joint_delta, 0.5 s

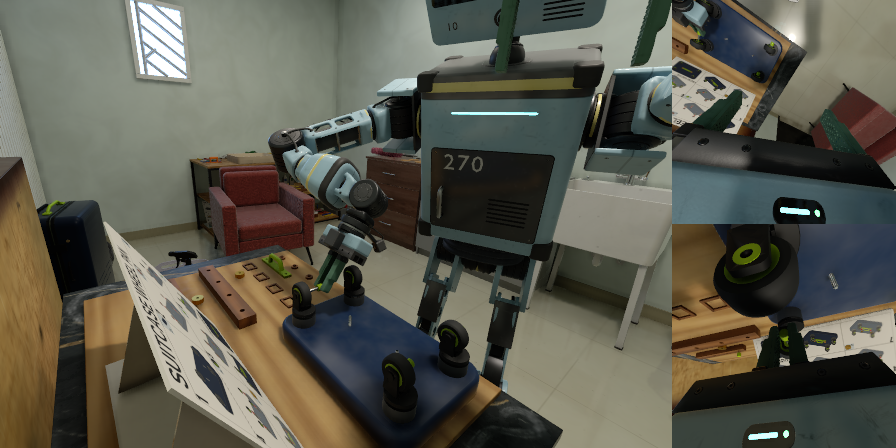R joints 87 47 -101 125 -152 86 -74, 449 -221 112, 55 -17 -82, 31 95 0, 12. L joints 130 22 -76 79 107 -115 63, 485 117 513, 0 0 -100, 0 100 0, 110. Torso joints 468. Base. Camera 927 125 439, -79 -53 -31, -56 83 3

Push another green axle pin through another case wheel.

R508501507464514471475488 L500500500499500500500500
